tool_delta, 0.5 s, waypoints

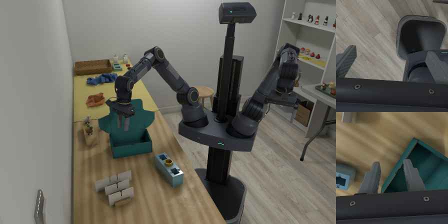R -220 697 1138, -9 99 -12, -79 0 61, 36. L 507 598 1067, 0 100 0, -91 0 41, 110. Base. Camera 917, 0 47 88, 100 -1 0

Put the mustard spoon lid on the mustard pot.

R521687479497511512500 L500500500500500500500 B500500500
